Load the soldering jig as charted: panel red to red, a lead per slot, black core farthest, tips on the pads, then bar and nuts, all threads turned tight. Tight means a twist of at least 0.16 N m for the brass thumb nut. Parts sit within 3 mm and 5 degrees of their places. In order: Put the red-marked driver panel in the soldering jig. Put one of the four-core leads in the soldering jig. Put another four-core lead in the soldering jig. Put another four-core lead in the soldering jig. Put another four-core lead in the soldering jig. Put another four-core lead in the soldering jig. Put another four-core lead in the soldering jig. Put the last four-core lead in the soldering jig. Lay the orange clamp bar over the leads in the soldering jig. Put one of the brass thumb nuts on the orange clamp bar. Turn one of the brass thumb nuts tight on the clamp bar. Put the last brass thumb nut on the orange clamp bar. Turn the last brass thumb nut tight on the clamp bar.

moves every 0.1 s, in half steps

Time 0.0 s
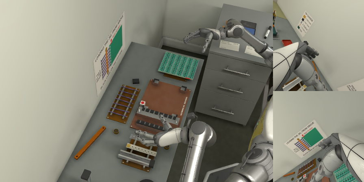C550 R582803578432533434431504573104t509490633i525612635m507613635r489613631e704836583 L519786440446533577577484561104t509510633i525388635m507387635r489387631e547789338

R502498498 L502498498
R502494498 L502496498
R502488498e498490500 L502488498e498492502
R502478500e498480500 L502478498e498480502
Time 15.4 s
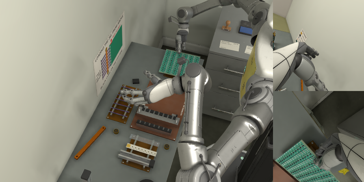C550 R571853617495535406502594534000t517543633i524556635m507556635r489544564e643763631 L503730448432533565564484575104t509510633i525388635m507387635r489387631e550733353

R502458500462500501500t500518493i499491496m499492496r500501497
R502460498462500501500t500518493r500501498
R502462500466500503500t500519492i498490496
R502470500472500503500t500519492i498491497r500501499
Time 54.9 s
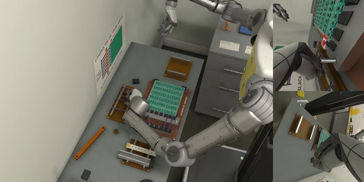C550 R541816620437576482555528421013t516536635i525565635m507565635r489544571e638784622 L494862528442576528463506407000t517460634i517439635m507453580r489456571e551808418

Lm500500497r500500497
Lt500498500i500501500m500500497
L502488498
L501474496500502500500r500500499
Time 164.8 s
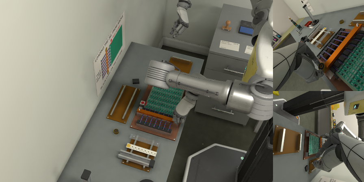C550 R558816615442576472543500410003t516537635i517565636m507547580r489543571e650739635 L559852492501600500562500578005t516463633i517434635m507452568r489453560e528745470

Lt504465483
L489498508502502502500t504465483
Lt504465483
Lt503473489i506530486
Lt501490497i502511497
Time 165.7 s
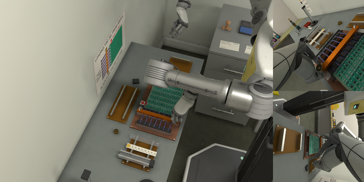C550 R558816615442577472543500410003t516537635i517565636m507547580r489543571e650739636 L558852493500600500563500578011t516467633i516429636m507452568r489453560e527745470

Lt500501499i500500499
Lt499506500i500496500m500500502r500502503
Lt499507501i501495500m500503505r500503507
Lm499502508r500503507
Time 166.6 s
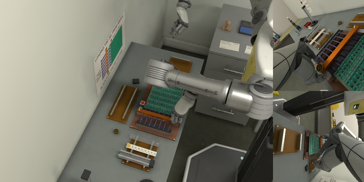C550 R558816615442576472543500410003t516537635i517565636m507547580r489543571e650739636 L558852493500600500563500578020t514475634i516424635m507454579r489456571e528744470

L502498498500498500500
L502498498500494500500
L500498498500486500500
L500498500500476500500
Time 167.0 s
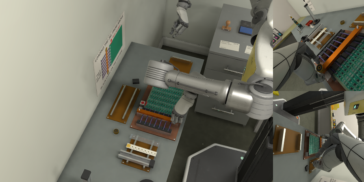C550 R558816615442576472543500410003t516537635i517565636m507547580r489543571e650739636 L558852493500600500557500582020t514475634i516424635m507453580r489456571e527745470

L502498498500464500500
L502500498500448500500
L502500498500438500500
L500500498500440500500
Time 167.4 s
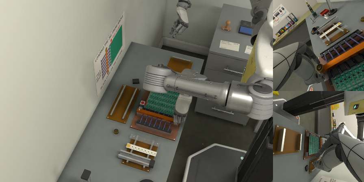C550 R558816615442576472543500410003t516537635i517565636m507547580r489543571e650739636 L558852493500600500522500597020t514475634i516424635m507453580r489456571e526747466

L500498498500450500500
L502498498500470500500
L502498498
hold
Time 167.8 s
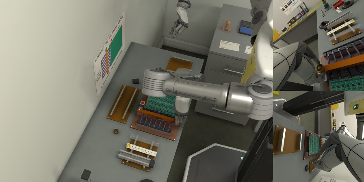C550 R558816615442576472543500410003t516537635i517565636m507547580r489543571e650739636 L558852493500600500504500600020t514475634i516424635m507453580r489456571e525749463

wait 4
L501498496
hold
hold
hold
Lt501497500i500503500
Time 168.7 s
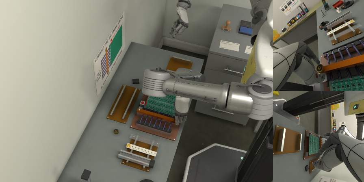C550 R558816615442577472543500410003t516537635i517565636m507547580r489543571e650739636 L558852493500600500505500600020t514475634i516424635m507453580r489456571e525749462

Lt501495500i500505500
Li500505500
L502500498500502500500t501496500i500505500
Lt501496500i500505500
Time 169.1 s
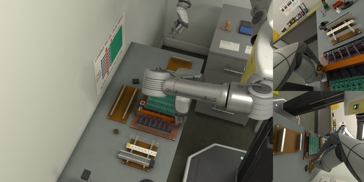C550 R558816615442577472543500410003t516537635i517565636m507547580r489543571e650739636 L558852493500600500505500600012t515469634i517430636m507453580r489456571e525749463

L502498498500502500500i500506500
L502498498500504500500t500494499i501508498
L502500498500506500500t502479493i504523491m500500497r500500498
L502500500500512500500t504465484i507535482r500500497
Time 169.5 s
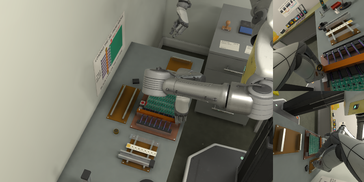C550 R558816615442577472543500410003t516537635i517565636m507547580r489543571e650739636 L558852493500600500509500600009t516467634i517432635m507453578r489456570e525749463

L500498500502522500500t505461482i508538480m500500496r500500497
L500498498502542500500t505461481i508539479m500500497r500500497
L502498498500556502500t504462482i508540479m500500497r500500497
L500498498500550502500t504462482m500500497r500500497
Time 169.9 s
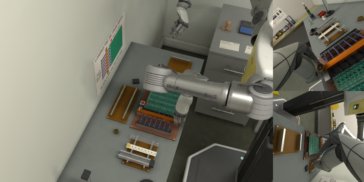C550 R558816615442576472543500410003t516537635i517565636m507547580r489543571e650739636 L559852493500600500538500593007t516465633i516432635m507453574r489456566e526747466

L496498499500536502500t504463482m500500497r500499497
L494498499500520500500t504463483m500500497r500499497
L492498502500510500500t504463483m500500497r500499497
L494498501t504463483m500500497
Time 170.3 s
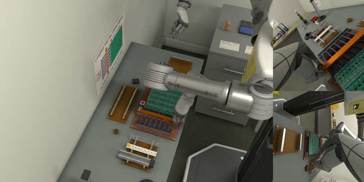C550 R558816615442577472543500410003t516537635i517565636m507547580r489543571e650739636 L558852493501600499549500587007t516466633i516432635m507453571r489455562e527746468

L496498501502502502500t504463482m500499497r500499498
Lt504463482
Lt504463483r499499499
Lt502471488i506532486r500499500
Lt501490497i502511497r500500501
Lt500501500i500499500
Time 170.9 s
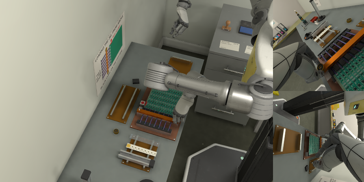C550 R558816615442576472543500410003t516537635i517565636m507547580r489543571e650739636 L558852492501600500549500587008t516466633i516432636m507452568r489454560e527746468

Lr500501500
hold
Lt500500499i500500499
Lt500502500i500498500
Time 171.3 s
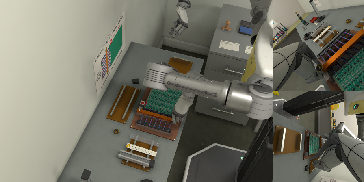C550 R558816615442577472543500410003t516537635i517565636m507547580r489543571e650739636 L558852493500600500550500587011t516468634i516429636m507452568r489455561e527746468

Lt499507500i500494500m500501503r500501503
Lm500500505r500501506
Li500498500m500500506r500502507
Lt500501501m500500507r500501506
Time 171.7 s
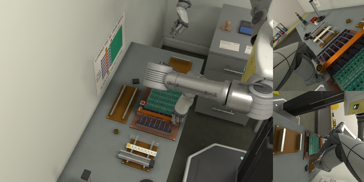C550 R558816615442577472543500410003t516537635i517565636m507547580r489543571e650739636 L558852493500600500549500587020t515474634i516424636m507452573r489456566e527746468

Lm500500503r500500504
Lm500500502r500500503
Lm499500502
hold
L502496498t500501500i500499500m500500502
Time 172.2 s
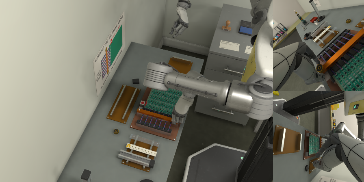C550 R558816615442577472543500410003t516537635i517565636m507547580r489543571e650739636 L558852493500600500549500587020t514474635i516424636m506453578r489457571e527746468

L502482498t500503500i500497500m500500502
L499466496502498500500i500498500
L491460496507488497500
L485462495515478493500
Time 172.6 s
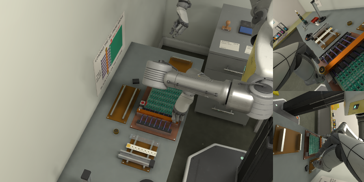C550 R558816615442576472543500410003t516537635i517565636m507547580r489543571e650739636 L557847493501600502547497588024t514477635i516422636m507453580r489457571e525741466

L478474490519470492500
L473486489521468492500
L471494489521468492500
L469498490520470490500
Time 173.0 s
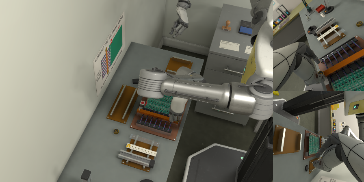C550 R558816615442576472543500410003t516537635i517565636m507547580r489543571e650739636 L552843492505598517525482595024t514477634i516422636m507453580r489457571e519738450

L469500490520470490500
L469500490521468492500
L467500490521468492500
L469500490520468490500
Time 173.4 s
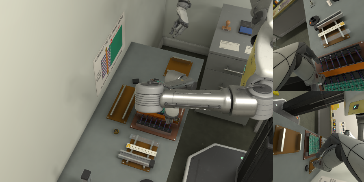C550 R558816615442576472543500410003t516537635i517565636m507547580r489543571e650739636 L545843491505594533502467595024t514477634i516422636m507453580r489457571e517738434

L469500490518466490500
L469500490519466492500
L470500492519468492500
L471500489517468491500
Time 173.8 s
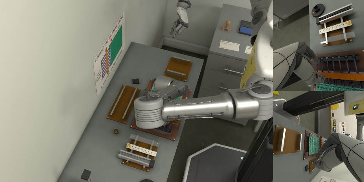C550 R558816615442576472543500410003t516537635i517565636m507547580r489543571e650739636 L538843490502589546477456587024t514477634i516422636m507453580r489457571e517740419

L472498491516466489500e506502448
L474500491516466489500
L472500491515466491500
L474500491515464491500
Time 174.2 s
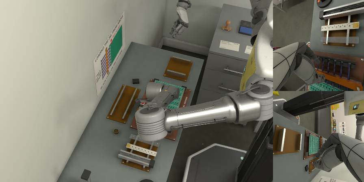C550 R558816615442576472543500410003t516537635i517565636m507547580r489543571e650739636 L532843489496583555453450573024t514477634i516422636m507453580r489457571e518741409

L474500493514464489500
L474500493514466489500
L474500493512466489500
L474500493512464489500
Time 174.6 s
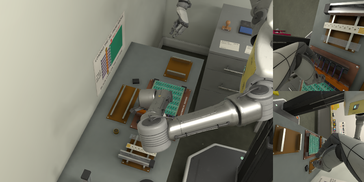C550 R558816615442576472543500410003t516537635i517565636m507547580r489543571e650739636 L526843488487579560433448553024t514477634i516422636m507453580r489457571e521744400

L474498493512464489500
L474500491512466489500
L472500493512466489500
L474500493512464489500
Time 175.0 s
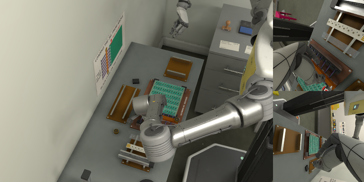C550 R558816615442576472543500410003t516537635i517565636m507547580r489543571e650739636 L519844487478575562418451530024t514477634i516422636m507453580r489457571e524746393

L473498495512464489500e510508478
L475500495512464489500e509508482
L473498495510464490500
L475498495510464488500
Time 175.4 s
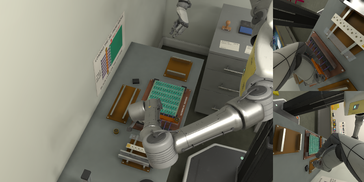C550 R558816615442576472543500410003t516537635i517565636m507547580r489543571e650739636 L514843487468573561411456506024t514477634i516422636m507453580r489457571e526748388

L474500493510466488500
L472498493510466490500
L471498496510464490500
L471498496510464490500
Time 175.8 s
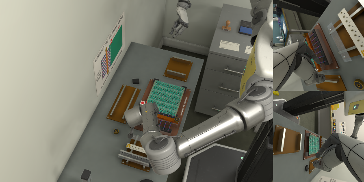C550 R558816615442576472543500410003t516537635i517565636m507547580r489543571e650739636 L506843486458572556409465477024t514477634i516422636m507453580r489457571e528750384

L471498496510464490500e505506493
L468500494510464488500
L464498495510464488500
L464498495510464490500
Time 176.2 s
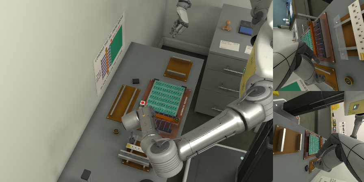C550 R558816615442576472543500410003t516537635i517565636m507547580r489543571e650739636 L499843485451573548416476451024t514477634i516422636m507453580r489457571e529751382

L462500493511464492500
L460506494510464490500
L462514495510464490500e501518506
L467520496511464492500
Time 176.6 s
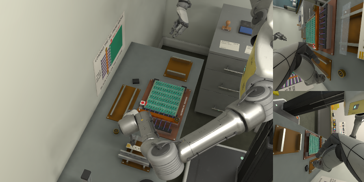C550 R558816615442577472543500410003t516537635i517565636m507547580r489543571e650739636 L490845484445574540430486430024t514477634i516422636m507453580r489457571e530754382

L473528497511464492500
L479534498511464492500
L481540496511464492500
L481542496511464492500
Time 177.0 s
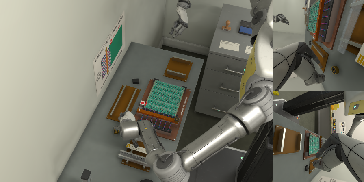C550 R558816615442577472543500410003t516537635i517565636m507547580r489543571e650739636 L485851484442575531447494415024t514477634i516422636m507453580r489457571e537771380

L485538497509468492500
L489530498507476495500
L493516497504486499500
hold
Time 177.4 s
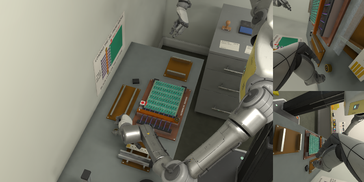C550 R558816615442577472543500410003t516537635i517565636m507547580r489543571e650739636 L481859483441577523466502406024t514477634i516422636m507453580r489457571e545785381

hold
hold
hold
hold
L504498499
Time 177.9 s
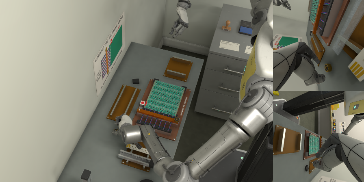C550 R558816615442577472543500410003t516537635i517565636m507547580r489543571e650739636 L481859483440577523466502406024t514477634i516422636m507453580r489457571e546786381

hold
hold
hold
L502512498
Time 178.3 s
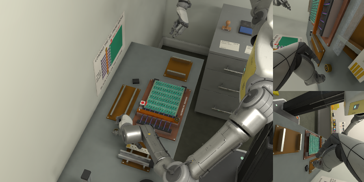C550 R558816615442576472543500410003t516537635i517565636m507547580r489543571e650739636 L481859483440577523466502406024t514477634i516422636m507453580r489457571e546786380

L502526498
L502530498
L502526498
L504516497
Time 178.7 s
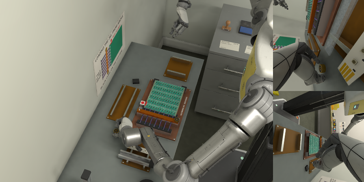C550 R558816615442577472543500410003t516537635i517565636m507547580r489543571e650739636 L481865483440577523466502406024t514477634i516422636m507453580r489457571e546788382

hold
hold
hold
Lt501495500i500504500
Lt501493500i500506500
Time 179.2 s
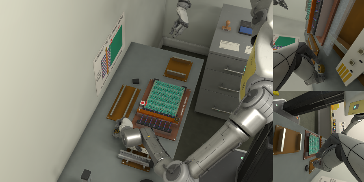C550 R558816615442577472543500410003t516537635i517565636m507547580r489543571e650739636 L482865483440577523466502406020t514475635i517424636m507453580r489457571e547789383

Li500506500
Lt501495500i500506500
Lt501495500i500506500
Li500506500
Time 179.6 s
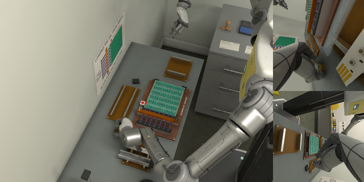C550 R558816615442577472543500410003t516537635i517565636m507547580r489543571e650739636 L482865483440577523466502406011t515469635i517430636m507453580r489457571e547789383

Lt500499499i500503499
Lt501492497i501509497m500500499r500500499
Lt501485495i502515495m500500496r500500497
Lt502480494i503518494
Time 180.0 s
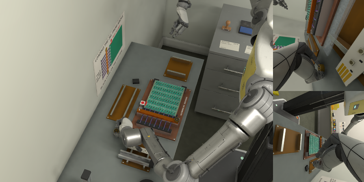C550 R558816615442577472543500410003t516537635i517565636m507547580r489543571e650739636 L482865483440577523466502406010t516468634i517432635m507452578r489457570e547789383

L502488500t502481494m500500497r500500497
L502472500t502481494m500500497r500500497
L502452500t501481495m500500497r500500497
L506430501t501482495m500500497r500500497
